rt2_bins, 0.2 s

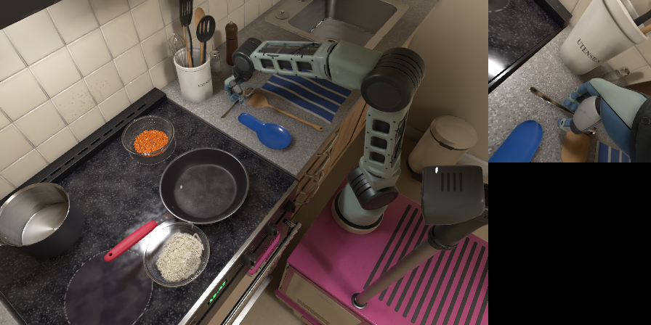R 798 -3 44, -26 -1 -97, 96 -11 -26, 24, tips 12 21 104, 18 58 106, 3 58 105, -10 58 102, -23 60 92. Camera 256 647 857, 35 -45 -82, -79 -61 0

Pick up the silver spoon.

0 130 126 125 128 128 128 181 128 128 128 128 128 128 128 128 128 128 128 128 128 128 128
